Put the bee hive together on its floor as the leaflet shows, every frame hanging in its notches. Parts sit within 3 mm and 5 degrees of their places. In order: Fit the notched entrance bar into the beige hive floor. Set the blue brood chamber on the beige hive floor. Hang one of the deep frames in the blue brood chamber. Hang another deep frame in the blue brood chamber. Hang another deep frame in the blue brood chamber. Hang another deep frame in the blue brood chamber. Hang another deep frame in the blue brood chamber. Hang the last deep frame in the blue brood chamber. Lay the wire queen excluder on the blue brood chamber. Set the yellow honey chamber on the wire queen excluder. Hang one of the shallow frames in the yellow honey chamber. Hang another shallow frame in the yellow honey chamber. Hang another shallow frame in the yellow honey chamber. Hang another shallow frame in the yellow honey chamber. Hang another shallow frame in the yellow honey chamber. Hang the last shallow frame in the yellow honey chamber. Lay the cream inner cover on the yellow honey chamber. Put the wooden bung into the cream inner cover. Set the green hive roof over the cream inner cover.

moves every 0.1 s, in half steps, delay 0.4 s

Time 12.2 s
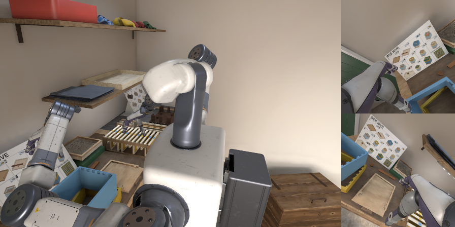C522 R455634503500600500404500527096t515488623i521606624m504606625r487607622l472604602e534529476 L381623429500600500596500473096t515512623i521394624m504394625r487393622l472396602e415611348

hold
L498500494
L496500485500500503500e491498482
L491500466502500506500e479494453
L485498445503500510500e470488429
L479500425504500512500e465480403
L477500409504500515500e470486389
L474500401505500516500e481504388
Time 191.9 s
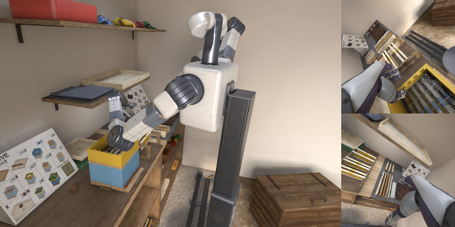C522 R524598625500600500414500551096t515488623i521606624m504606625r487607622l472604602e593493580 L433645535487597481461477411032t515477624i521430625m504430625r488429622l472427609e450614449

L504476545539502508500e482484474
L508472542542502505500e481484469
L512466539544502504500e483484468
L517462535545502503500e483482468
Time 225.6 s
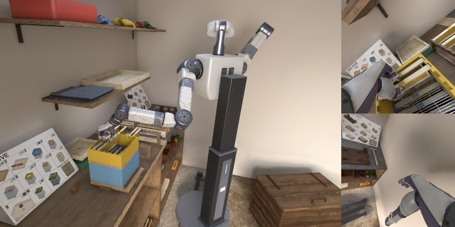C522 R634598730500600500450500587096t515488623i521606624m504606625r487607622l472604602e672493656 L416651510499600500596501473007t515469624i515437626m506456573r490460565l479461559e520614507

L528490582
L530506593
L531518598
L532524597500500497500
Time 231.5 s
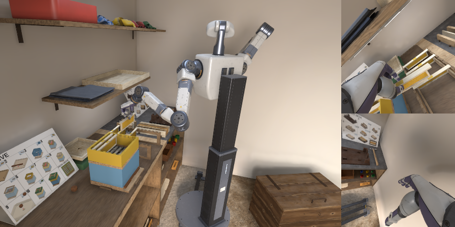C522 R634598730500600500450500587096t515488623i521606624m504606625r487607622l472604602e672493656 L433638567497600499596502471002t515466624i516441626m507456565r490459558l478459552e518618511

L479490392499500498500e517484486
L481496391500498497500e512500499
L484502391e508496497
L487508399500498497500e505488491
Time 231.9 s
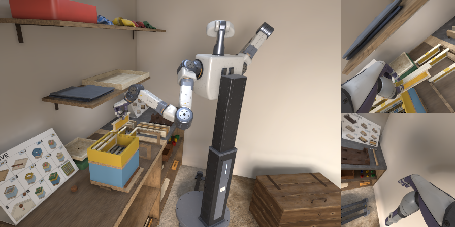C522 R634598730500600500450500587096t515488623i521606624m504606625r487607622l472604602e672493656 L428631545496600499596503471002t515466624i516441626m507456565r490459558l478459552e521611504

L488514410
L490518429
L494518454499500498500
L499514476
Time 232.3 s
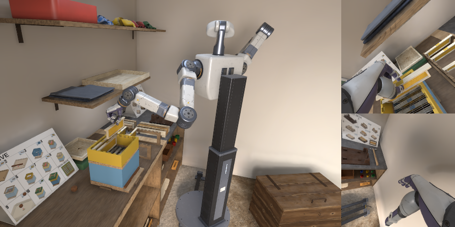C522 R634598730500600500450500587096t515488623i521606624m504606625r487607622l472604602e672493656 L424630522498600500596502472002t515466624i516441626m507456565r490459558l478459552e524608502

hold
L500502500
hold
hold
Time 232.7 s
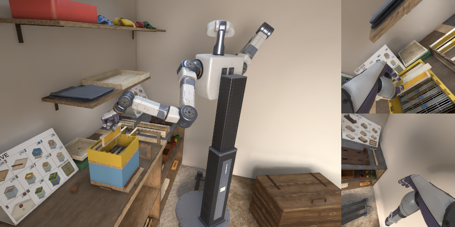C522 R634597730500600500450500587096t515488623i521606624m504606625r487607622l472604602e672493656 L423634509500600500596500472002t515466624i516441626m507456565r490459558l478459552e524606500

L500508500501498502500
L500520497502496503500
L500540497
L500554500
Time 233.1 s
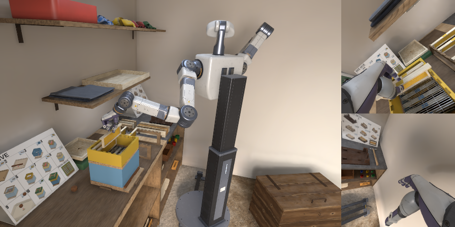C522 R634598730500600500450500587096t515488623i521606624m504606625r487607622l472604602e672493656 L423634508500600500596500472002t515466624i516441626m507456565r490459558l478459552e524606500

L500552500
L502544499
L500530500
L500520500
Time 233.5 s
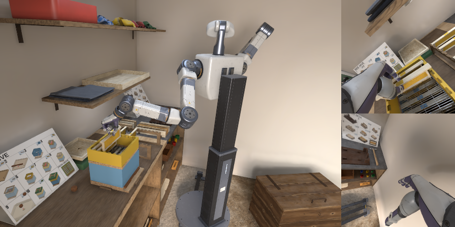C522 R634598730500600500450500587096t515488623i521606624m504606625r487607622l472604602e672493656 L423640508498600501597502474002t515466624i516441626m507456565r490459558l478459552e526609502

L500510500
hold
L501500502
hold
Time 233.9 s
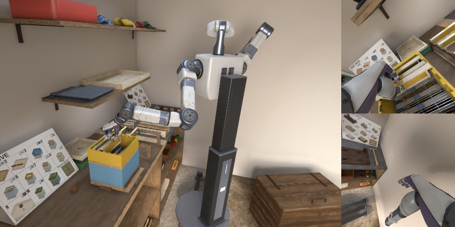C522 R634598730500600500450500587096t515488623i521606624m504606625r487607622l472604602e672493656 L423649508498600501597502474002t515466624i516441626m507456565r490459558l478459552e527612505

hold
hold
L500504500
L502506499
L502510499
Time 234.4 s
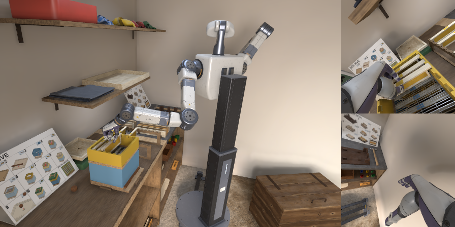C522 R634598730500600500450500587096t515488623i521606624m504606625r487607622l472604602e672493656 L423650508498600501597502474002t515466624i516441626m507456565r490459558l478459552e527612505

L500510500
hold
hold
hold
